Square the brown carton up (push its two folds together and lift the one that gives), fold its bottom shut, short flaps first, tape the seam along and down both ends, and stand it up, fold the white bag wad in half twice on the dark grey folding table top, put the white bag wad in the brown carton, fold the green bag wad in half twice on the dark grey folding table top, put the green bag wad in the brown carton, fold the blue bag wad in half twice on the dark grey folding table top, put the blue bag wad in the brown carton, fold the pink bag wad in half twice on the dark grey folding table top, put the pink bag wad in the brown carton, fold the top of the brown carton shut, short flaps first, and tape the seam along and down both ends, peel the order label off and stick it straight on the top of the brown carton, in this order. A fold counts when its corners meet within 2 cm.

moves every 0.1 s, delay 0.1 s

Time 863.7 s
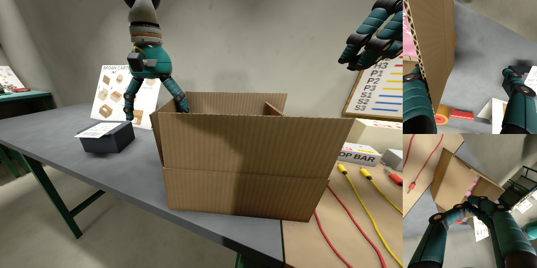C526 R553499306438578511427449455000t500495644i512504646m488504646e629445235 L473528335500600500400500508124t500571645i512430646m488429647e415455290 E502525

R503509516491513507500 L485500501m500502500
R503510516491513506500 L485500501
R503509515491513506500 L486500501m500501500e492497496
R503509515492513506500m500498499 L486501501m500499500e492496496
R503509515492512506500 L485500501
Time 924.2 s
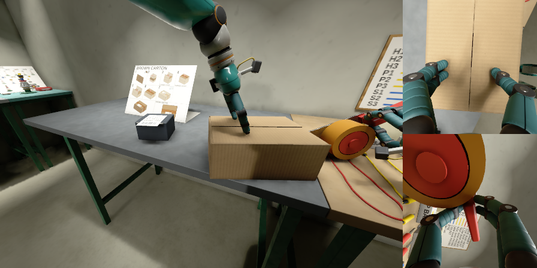C526 R617536339518494598460408501016t500482645i512514646m488516646e597544208 L529534344542591503497505400080t500549646i512452647m488451647e451462293 E502525

R498498501500499507500 Lt500491499i500507500m500508500
R498498501500499507500 Lt500493500i500504500m500508500
R497498502501499507500 Lt500496500i500499500m500507500
Ri500485494 Lt500498500m500505500
Lt500499500i500497500m500504500
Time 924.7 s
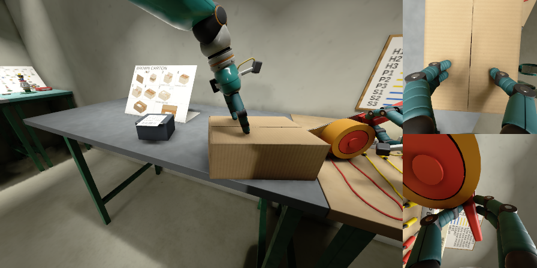C526 R617536340518495598468405500016t500482645i512513645m488517647e598544208 L529534343541591503496505400075t500546645i512458647m488451646e451462294 E502525

Lt500500501i500497500m500503501
Lt500500501i500497500m500502501
hold
R497499501500499504500 Lt500501500m500501500
R498499501500499506500 Li500499500
R498498501501499507500
R498498501501499508500 Li500499500
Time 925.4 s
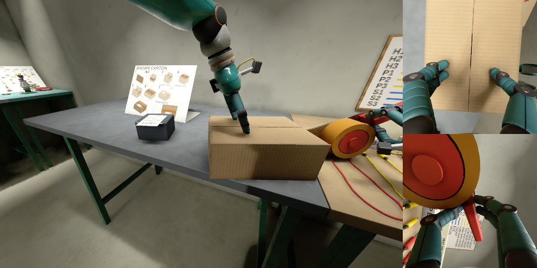C526 R617535339517495598470405501016t500482645i512513646m488517647e599543208 L529534343541591503497505400077t500547645i512454647m488452646e451463293 E502525

R498498501501499508500
R497498501501500507500
hold
R496499502500499504500
hold
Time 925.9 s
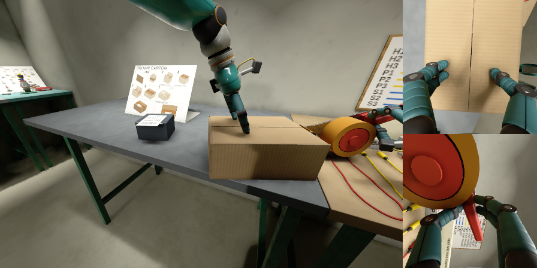C526 R618535339518496598478403500016t500482645i512513646m488517647e599543208 L529534343541591503497505400077t500548645i512453647m488452646e451463293 E502525

hold
R495499501
R496499500501499504500
R497499500501499506500
R498498501501499507500t500528486i500487495m500478491
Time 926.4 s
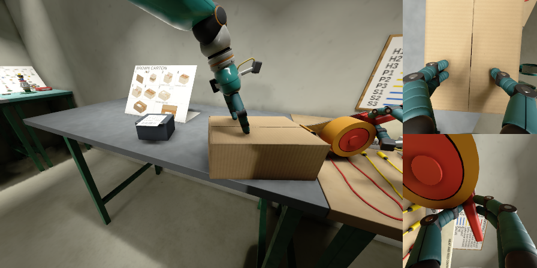C526 R618535339518496598480402500016t500482645i512513646m488517647e599543208 L529534343541591503497505400078t500548645i512453647m488452646e451463293 E502525

R497498501501499507500
R497498500501499508500
R497499500500499507500
R501500500500500505500i500484493m500479491
hold
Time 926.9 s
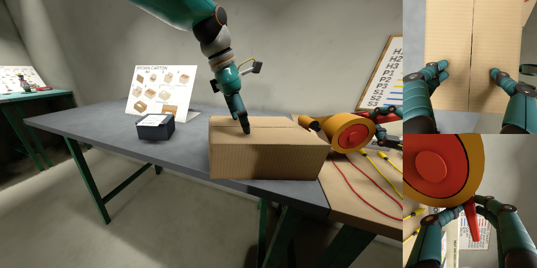C526 R618535339517497598489401499016t500482645i512514646m488516647e600543208 L529534343542591503497505400077t500547645i512453647m488452646e451463293 E502525

hold
R499481501499501490500
R497462501499501479500
R495455501500501475500
R492460500499501476500
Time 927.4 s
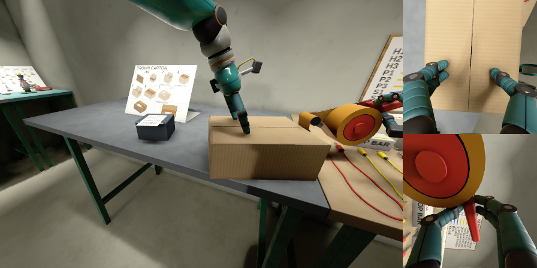C526 R618524339517495598470404500016t500482645i512514646m488516647e604540208 L529534343542591503497505400077t500547645i512453647m488452646e451463293 E502525

R486464501499501476500
R481467501499501475500
R478470501499501475500
R475472501499501475500
R471476501499501475500
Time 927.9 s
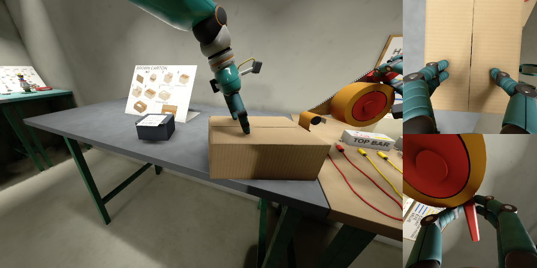C526 R608506339515490598430429503016t500482645i512514646m488516647e613532211 L529534343542591503497505400077t500547645i512453647m488452646e451463293 E502525

R467479502499501475500
R465480502499501475500
R465481502499501475500
R461484502500501475500e507484523
R458488502500501476500
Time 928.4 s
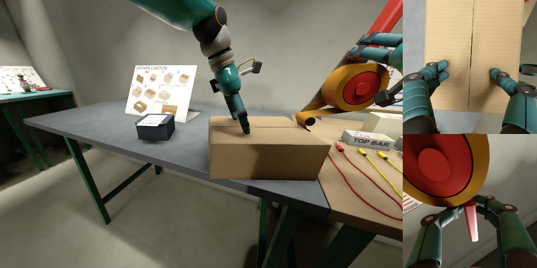C526 R590494340511486598405469507016t500483645i512515646m488516647e619525220 L529534343542591503497505400077t500547645i512453647m488452646e451463293 E502525

R460492502499501479500
R467495501499501483500
R481498501500500490500
R494499501500500497500
hold
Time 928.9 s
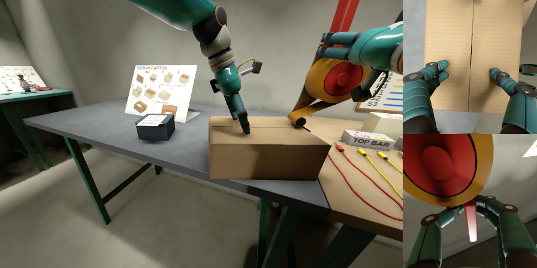C526 R573491341508484598400499508016t500484644i512516646m488517647e618521231 L529535343542591503497505400077t500547645i512453647m488452646e451463293 E502525

hold
hold
hold
R500501501
R500502501
hold
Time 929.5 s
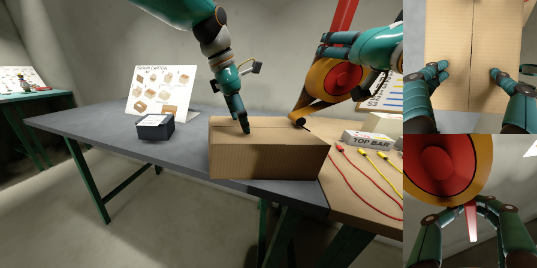C526 R574491341508484598400498508016t500484644i512516646m488517647e618521231 L529535343542591503497505400077t500547645i512453647m488452646e451463293 E502525

hold
hold
R507500501500494501500
R512501500499489502500
R509504499499492501500
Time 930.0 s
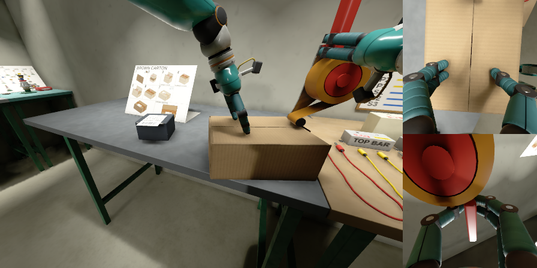C526 R575492341503484599400497502016t500484644i512516646m488517647e620520229 L529535343542591503497505400077t500547645i512453647m488452646e451463293 E502525

R502506500
R499504501
R499501501500500500500
Rt500525487i500481492m500478490
R500500501
hold
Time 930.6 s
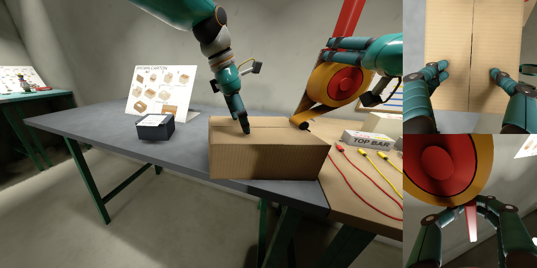C526 R576494340498485599400496498016t500484644i512516646m488517647e622518225 L529535343542591503497505400077t500547645i512453647m488452646e451463293 E502525

R500502501
R500503501
R500503501
R500503501
hold
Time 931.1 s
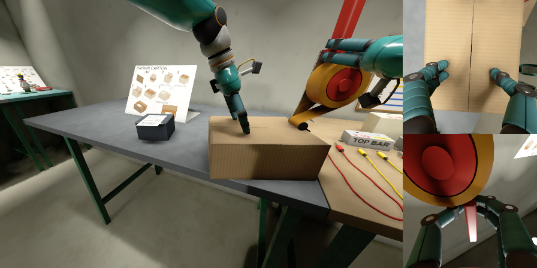C526 R576494340498485599400496498016t500484644i512516646m488517647e622519225 L529535343542591503497505400077t500547645i512453647m488452646e451463293 E502525

Lm500501501
hold
hold
R497502501
R490502502
R485502503
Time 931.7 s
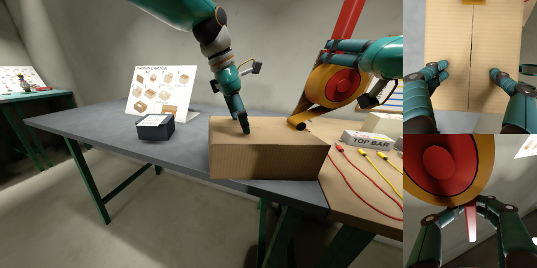C526 R575494341499485599400495498015t500484644i512516646m488517647e622519225 L529535343542591503497505400077t500547645i512453647m488452646e451463293 E502525

R484502503
R484501503
R483501503
R483501502
R484501502
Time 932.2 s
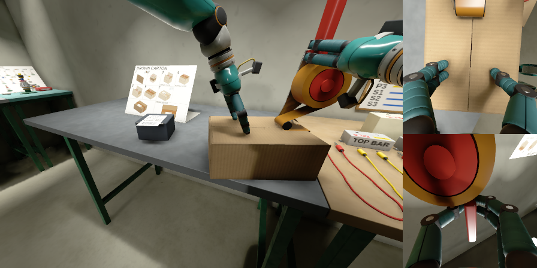C526 R566494342498485599400495498015t500484644i512516646m488517647e617522231 L529535343542591503497505400077t500547645i512453647m488452646e451463293 E502525

R488501502
R495501502
R499501502
hold
hold
L494490499t500503501i500498500m500500501
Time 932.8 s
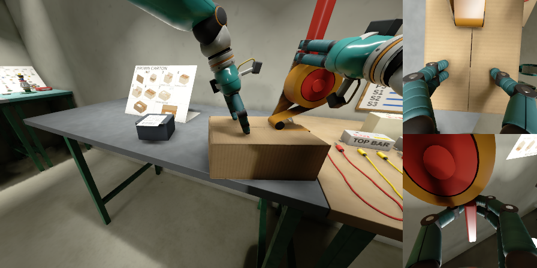C526 R562494342498485599400495498015t500484644i512516646m488517647e614524234 L529535343542591503497505400077t500547645i512453647m488452646e451463293 E502525

L486470498t500507501i500494500m500495501
Rt500524488m500478490 L471455495t500511501i500489500m500490500
L456457486t500511500i500489500m500489500e451461493
L448461482m500493499e445463488
L446463481e445468483
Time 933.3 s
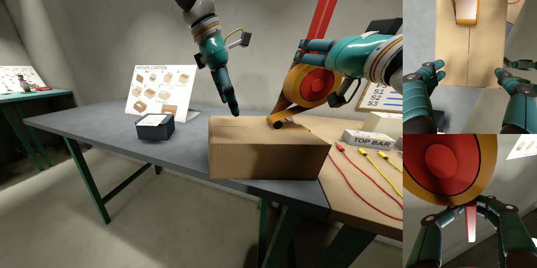C526 R562494342498485599400495497015t500484644i512517646m488517647e614524233 L517519340541591504497506400097t500558646i512444647m488443647e436449292 E502525

L446464481e447474479
R500501500 L446462481e450477475
L447463480e454481473
L449465480e457485471
L452465480e461488470
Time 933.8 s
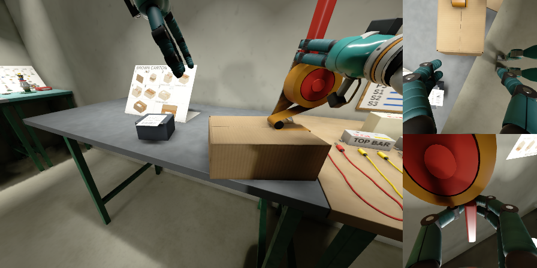C526 R562494342498485599400495498016t500484644i512517646m488517647e614524233 L488498330541591504497506400103t500561646i512441647m488440646e407435280 E502525

L453465479e464491469
L453466479e468491468
L453466479
L453466479
L453464480
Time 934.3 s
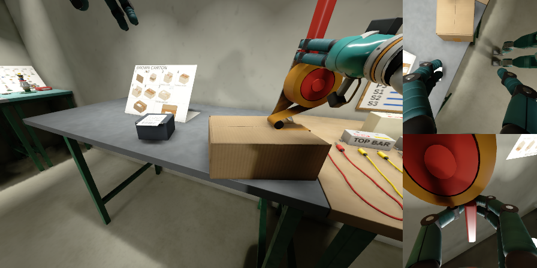C526 R562494342498485599400495498016t500484644i512517646m488517647e614524233 L462479319541591504496506400103t500561646i512441647m488440646e387429262 E502525

L453465480
L456468481498500500500
L472480488
L490493496
hold
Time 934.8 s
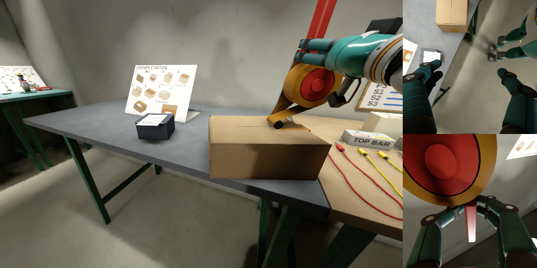C526 R562494342498485599400495498016t500484644i512517646m488517647e614524234 L440462310541591504497506400103t500561646i512441647m488440646e376430248 E502525

hold
hold
hold
R494501500
R485501500
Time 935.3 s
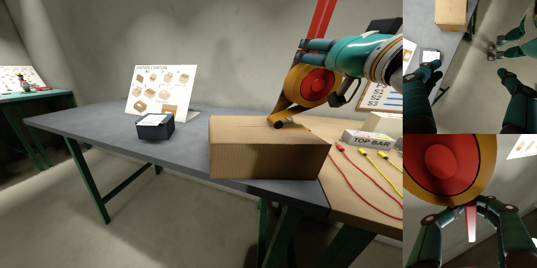C526 R562494342498485599400495498016t500484644i512517646m488517647e614524233 L440462310541591503496505400103t500561646i512441647m488440646e376430248 E502525

R477502501
R475502501
R475502501
R475501500
R475501500t500523489i500479491m500477489
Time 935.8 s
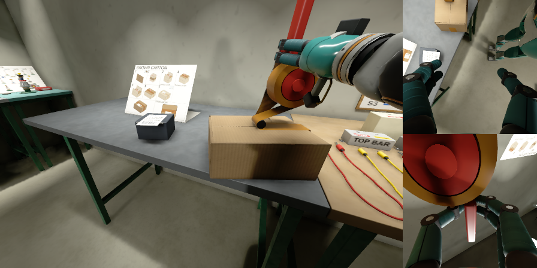C526 R550494342498485599400495498015t500484644i512517646m488516647e607528239 L440462310541591503496505400103t500561646i512441647m488440646e376430248 E502525

R475501501
R476501501
R475501500
R475501500
R475501501
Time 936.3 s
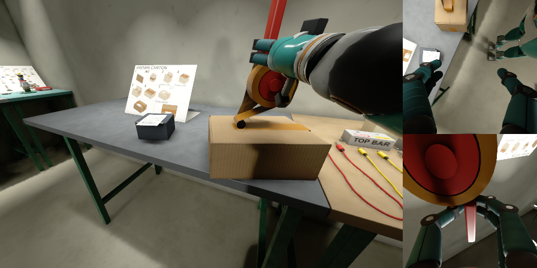C526 R536494343498485599400495497015t500484644i512517646m488516647e596532246 L440462310541591503496505400103t500561646i512441647m488440646e376430248 E502525

R476501501
R476501501
R475501501
R475501500
R481501500
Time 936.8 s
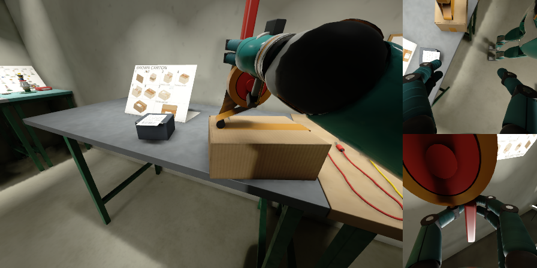C526 R523494343498485599400495497015t500484644i512517646m488516647e584535251 L440462310541591503496505400103t500561646i512441647m488440646e376430248 E502525

R491501500
hold
hold
hold
R477498501500501489500 Lt500498500m500502500
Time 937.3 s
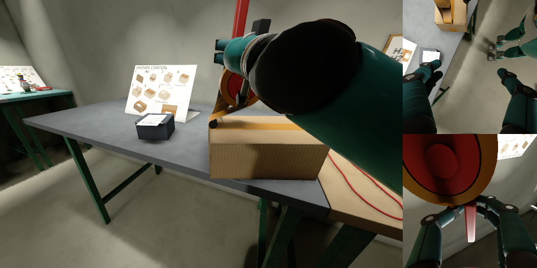C526 R519494343498485599400495497015t500484644i512517646m488516647e580535253 L440462310541591503496505400103t500561646i512441647m488440646e376430248 E502525

R454495501499502478500 Lt500491501i500505501m500507501
R443495501499502473500 Lt500496500i500502500m500503500
R445493501500502473500e466478528 Lt500494501i500505501m500506501
R452501500500501474500 Lt500485500i500512501m500512501
R460510500500501475500 Lt500501500i500501500m500502500
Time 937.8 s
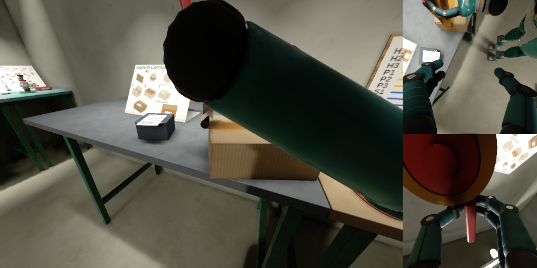C526 R495492344496487599406535500015t500484644i512517646m488516647e566529264 L440462310541591503496505400091t500554646i512444648m488446647e377430248 E502525

R464518501499501475500 L502502501t500494500i500506500m500505500
R463517502500501475500 L505503502t500510499i500494499m500493499
R463518501500501475500 L515508504t500507499
R464519501499501475500 L527514507t500507499i500495499
R469525501499501475500 L545523513e519495523
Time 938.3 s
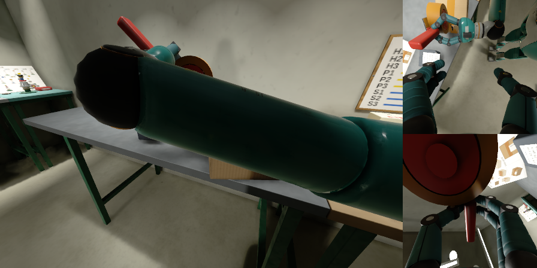C526 R474502344493491599432573502015t500484644i512517646m488516647e552522270 L444465311541591503496505400093t500556646i512445647m488446647e378430250 E502525

R473532501499500474500 L560531517e529494533
R476537501499500474500 L567535519m500499500e536496539
R477535501499501474500 L568535519e541499540
R480535500499501476500 L567535519e546503540
R483534500499500478500 L567535519e550507538
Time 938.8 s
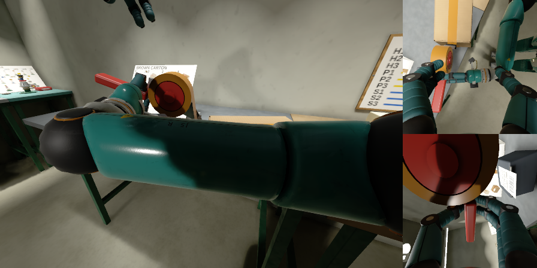C526 R460520345492496600473596502015t500484644i512517646m488516647e540519270 L477482320541591502496504400095t500557646i512444647m488444647e394428268 E502525

R489533500499500480500 L567535519e554511536
R494531500499500481500 L564538520e556517533
R496531500499500482500 L556542522501500500500e553524528
R495528500499500483500 L547545524e549529523
R495525499499500486500 L541550525e547536520
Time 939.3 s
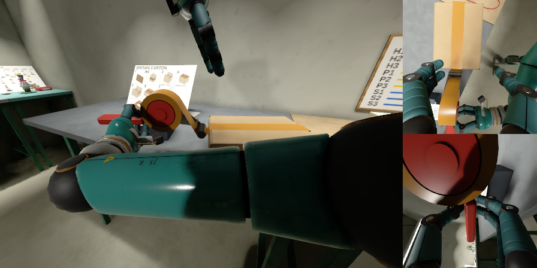C526 R455538345491500600507600501015t500484644i512517646m488516647e531519267 L510503330540592502496504400095t500557646i512444647m488444647e424435286 E502525

R497518500499501490500 L539552526e548541517
R499508500500500494500 L539550526e550543511
L535548523e549545505
R500499500500500499500 L523536515
Rt500522490 L510524507
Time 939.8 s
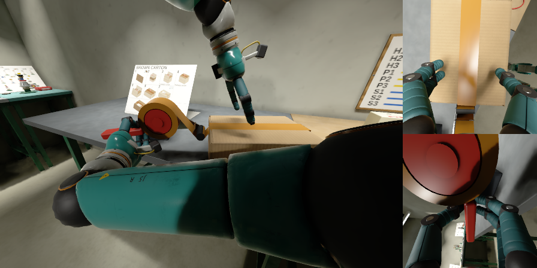C526 R454544345492502600520598500015t500484644i512517646m488516647e527519265 L531529342540591501496503400095t500557646i512444647m488444647e451457293 E502525

R499500499 L501519502
L500516501
L500510500
hold
hold
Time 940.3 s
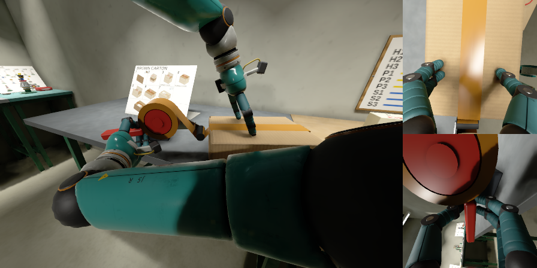C526 R454544345492502600520598500016t500484644i512517646m488516647e527519265 L532535344541591502496504400096t500557645i512444647m488444646e455465293 E502525

R500499501500500499500 L500509500
hold
R501498501 Lt500499501
R504498502
R505499501
R505499501
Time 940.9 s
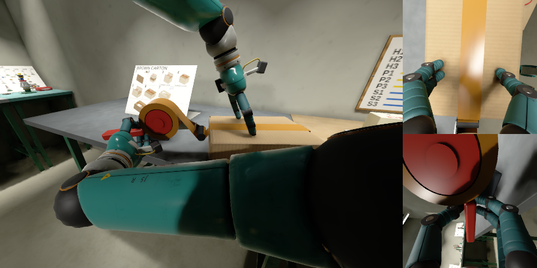C526 R455544345492502600520598500016t500484644i512517646m488516647e527519265 L532534344541591502496504400096t500558645i512444647m488444646e455465293 E502525

R504499501
Lm500500501
hold
Lt500498501
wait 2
R503498501 Lm500499501
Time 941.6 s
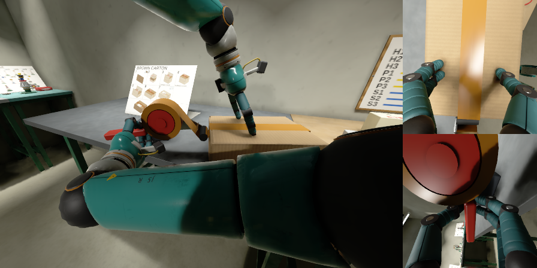C526 R456544345492502600520598500016t500484644i512517646m488516647e529520266 L532534344541591502496504400096t500557646i512444647m488444647e455465293 E502525

R505498501
R506499501
R504500501
Lm500499500
hold
hold
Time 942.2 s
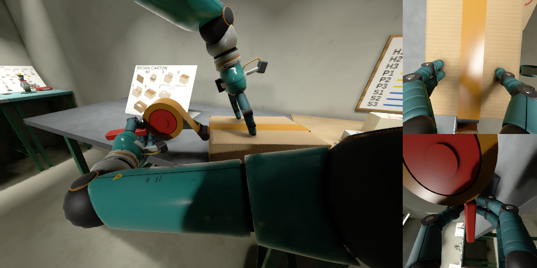C526 R457544345491502600520598500016t500484644i512517646m488516647e532520267 L532534344541591502496504400096t500557646i512444647m488444647e455464293 E502525

R504499502 Lt500498500
hold
R505500502 Lm500499500
hold
Lt500498501
Lm500499500
hold
Ri500478490m500477489
hold
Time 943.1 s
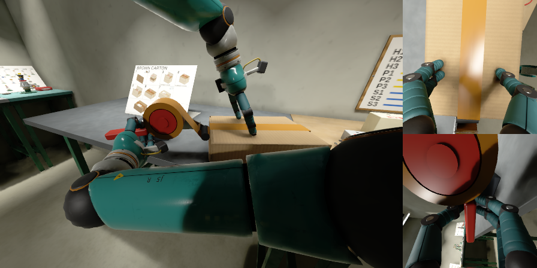C526 R457544345491502600520598500016t500484644i512517646m488516646e532520267 L532534344541591502496504400096t500557645i512444647m488444647e455465293 E502525

R505501502500501500500
R505502502500501501500
R505504502500501502500
R505504502500501503500
R505504502500501503500
R505504502500501503500
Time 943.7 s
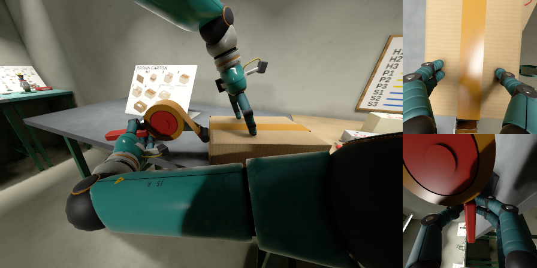C526 R458545345491502600516599500016t500483645i512516646m488516646e532521266 L532534344541591502496504400096t500557646i512444647m488444647e456465293 E502525

R505504502500501503500
R505505502500501503500
R505505502500501503500
R504504502500501502500
R504504502500500502500 Lm500500499
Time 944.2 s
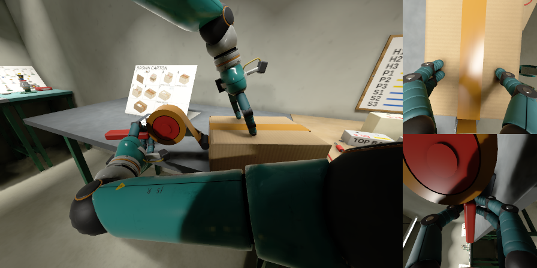C526 R458547345491501600508600500016t500483645i512517646m488516646e531522265 L532534344541591502496504400096t500557646i512444647m488444647e456465293 E502525

R504504502500500503500
R504504502500501502500
hold
Lm500501501
R503500501
hold
R500497501500500500500 L497499500t500502501i500496500m500496501
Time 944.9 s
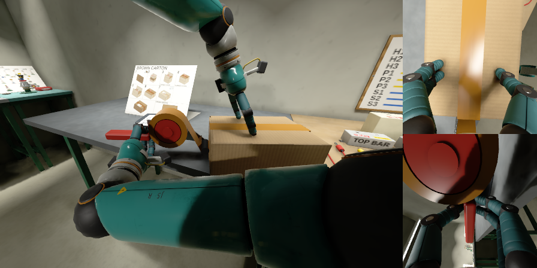C526 R458548345491500600504600500016t500483645i512517646m488516646e531523264 L532534344541591501496503400096t500557646i512444647m488443646e456465293 E502525

R496492500500500502500 L492479500t500503500
R491486498501500504500 L479461497t500505500m500496501e472466500
R487484496501500505500 L462456490m500499500e454458497
R488486495500500505500 L449462483m500501500e443462493
R491486496500500505500 L445465481e440467489
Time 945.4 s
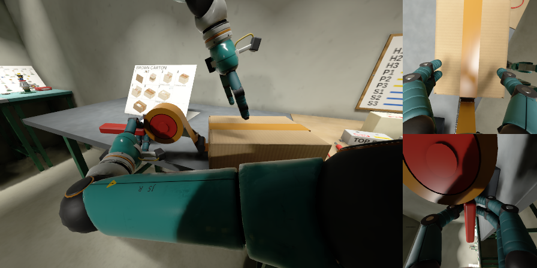C526 R455543344491499600497600501016t500483645i512517646m488516646e529521264 L523521342541591503496505400104t500561646i512441647m488439647e443452293 E502525

R494482496500500506500 L444465482e442471483
R497482496500500506500 L444467481e445476479
R498479496501500505500 L445463480e448478474
R498481496500500505500 L446465479e453483473
R498479497500500506500 L448463480e456485470
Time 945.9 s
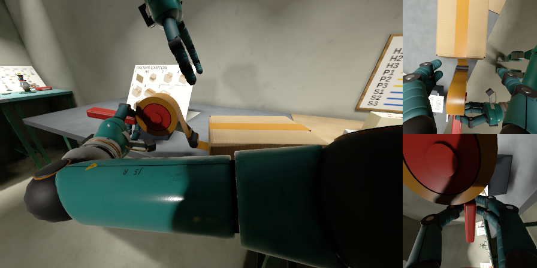C526 R452534342491498600486599501016t500483645i512517646m488516646e529520265 L493502332541591504497505400104t500562646i512441647m488440647e412437283 E502525

R498481496500500506500 L450465479e460487468
R499481496500500506500 L451464479
R501479497501500507500 L451463479
R505478498501500509500 L450464479
R510477499500499511500 L451463478
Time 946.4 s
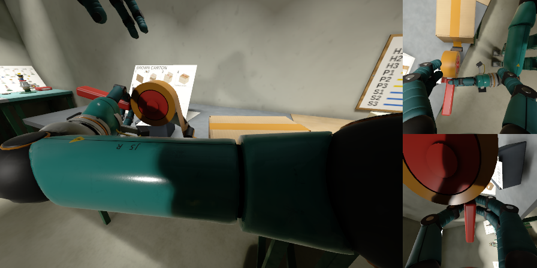C526 R451523340491496600473596501016t500483645i512517646m488516646e530519267 L466482321541591504497506400104t500562646i512441647m488440647e390430265 E502525

R514477499500499512500 L451463478e476497468
R515476499501500512500 L451463478e480498467
R514475500501500512500 L462471483499500500500
R514478500500499512500 L481488492
R514475501501499513500
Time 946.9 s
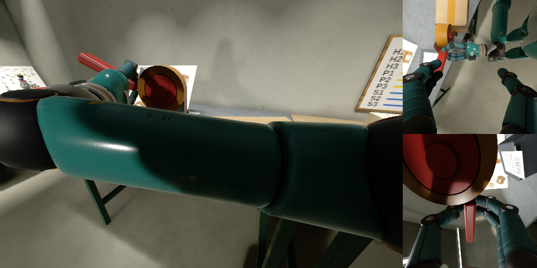C526 R458510340492494599451587501016t500483645i512517646m488516646e537520269 L441464310541591504497505400104t500562646i512441647m488440647e377430248 E502525

R514476501500500513500
R514476500500500512500
R514475499501500512500 L499500500
R514476499501500513500
R514476500501499513500
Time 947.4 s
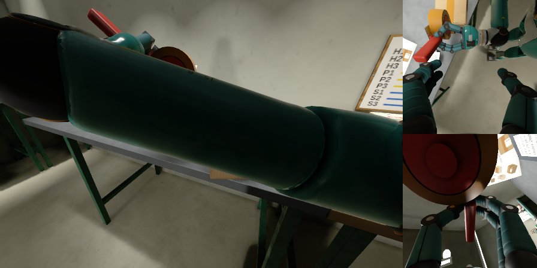C526 R466497340493492599431572501016t500483645i512517646m488516646e543520270 L440463309541591503496505400104t500562646i512441647m488440647e377430248 E502525

R511481500500499509500
R505491500500500504500
R501498500
hold
hold
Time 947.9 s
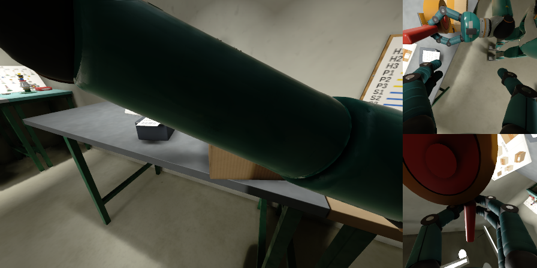C526 R470489340493490599421561501016t500483645i512517646m488516646e544521270 L440463310541591503496505400104t500562646i512441647m488440647e377430248 E502525

hold
hold
R499499499
hold
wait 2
R525499498500504498500e517503502
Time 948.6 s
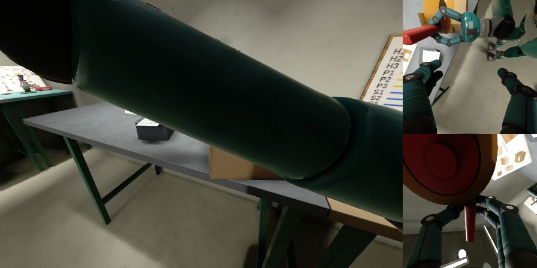C526 R470489340493490599421561501016t500483645i512516646m488516646e544521270 L440463310541591503496505400104t500562646i512441647m488440647e377430248 E502525

R549499497500508498500e533507501
R560499498500509498500
R558497497501509497500
R557498497501509497500
R558498497500509497500
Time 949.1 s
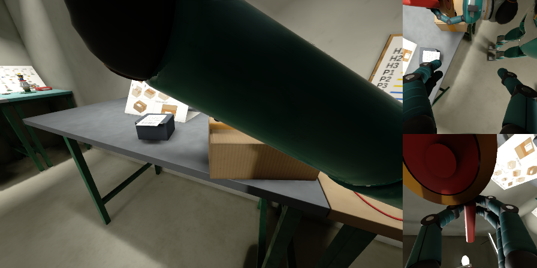C526 R493489338505490599423563510016t500483645i512516646m488516646e559524269 L440462310541591503496505400104t500562646i512441647m488440647e376430248 E502525

R558498498500509497500
R558498498500509498500e538500491
R557498497499509498500e537498491
R557497497497510498500e535497489
R557497498496510499500e533497488
